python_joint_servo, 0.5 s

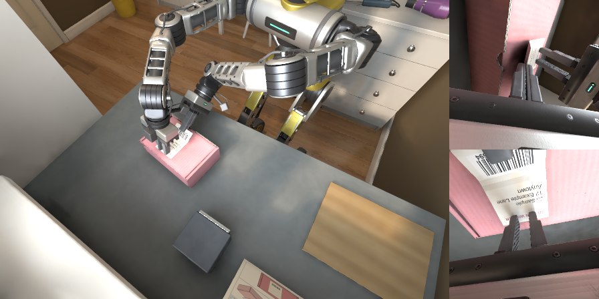R joints 91 10 -89 57 -98 82 43, 600 -54 848, 21 1 -98, -8 100 0, 17. L joints 104 -6 -118 98 -135 83 31, 505 -62 854, 85 7 -53, 53 4 85, 0. Torso joints 289. Base. Camera 695 361 1459, -32 -38 -87, -70 71 -5
right.servo_j([1.582, 0.173, -1.559, 0.995, -1.714, 1.437, 0.752])
right.gripper.move(0.017)
left.servo_j([1.823, -0.101, -2.061, 1.704, -2.355, 1.444, 0.547])
left.gripper.move(0.000)
torso.move(0.289)
base.move(0.000, 0.000, 0.000)

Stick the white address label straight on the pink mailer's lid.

right.servo_j([1.569, 0.169, -1.564, 0.983, -1.719, 1.422, 0.746])
left.servo_j([1.821, -0.101, -2.063, 1.701, -2.356, 1.441, 0.547])
left.gripper.move(0.012)
